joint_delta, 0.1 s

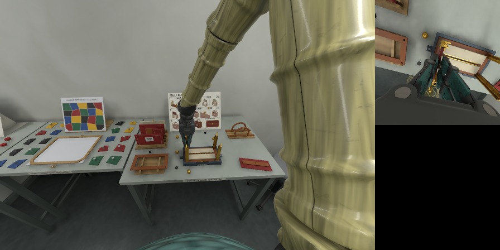R joints 150 2 9 119 -11 -31 29, 636 -154 141, 1 1 -100, -21 -98 -1, 10. Torso joints 604. Base. Camera 134 -23 648, 78 -21 -59, -26 -97 0

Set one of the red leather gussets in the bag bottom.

R496499499501500505500490 B500500500
